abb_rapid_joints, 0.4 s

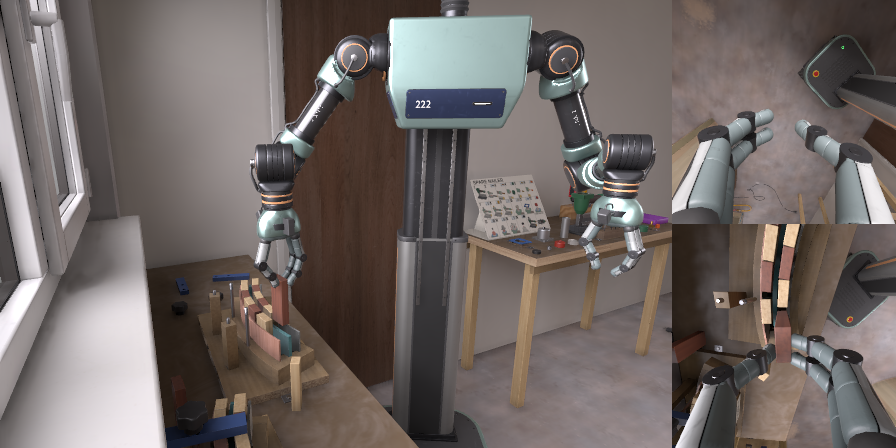R joints -5 36 111 38 -102 -121, 385 -376 1005, -1 1 -100, -69 72 2, 11, tips 0 -15 145, 12 14 146, -12 13 146. L joints -19 27 131 27 -108 60, 305 298 1018, 0 0 -100, -75 -66 1, 23, tips 0 21 145, 12 -19 146, -12 -19 146. Torso joints 911. Base. Camera 1169 -206 1320, -97 -7 -25, -7 100 -1
T_ROB_R: MoveAbsJ [-5.2,36.2,110.7,37.6,-102.2,-121.3], vmax, fine, tool0;
T_ROB_R: g_MoveTo 11.3;
T_ROB_R: Set_thumb [0.0,-14.9,144.9];
T_ROB_R: Set_index [11.5,13.8,146.3];
T_ROB_R: Set_middle [-11.5,13.2,146.5];
T_ROB_L: MoveAbsJ [-18.6,26.7,130.7,27.0,-108.1,59.5], vmax, fine, tool0;
T_ROB_L: g_MoveTo 23.3;
T_ROB_L: Set_thumb [0.0,21.0,145.2];
T_ROB_L: Set_index [11.5,-19.5,146.4];
T_ROB_L: Set_middle [-11.5,-19.5,146.4];
Set_torso [911.4];
Set_base [0.0,0.0,0.0];

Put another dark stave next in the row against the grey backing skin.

T_ROB_R: MoveAbsJ [-5.4,34.8,109.2,36.0,-101.1,-122.5], vmax, fine, tool0;
T_ROB_R: g_MoveTo 0.0;
T_ROB_R: Set_thumb [0.0,1.6,137.7];
T_ROB_R: Set_index [11.5,1.9,142.1];
T_ROB_R: Set_middle [-11.5,0.1,141.4];
T_ROB_L: g_MoveTo 24.2;
T_ROB_L: Set_thumb [0.0,21.8,145.2];
T_ROB_L: Set_index [11.5,-19.4,146.3];
T_ROB_L: Set_middle [-11.5,-19.4,146.3];
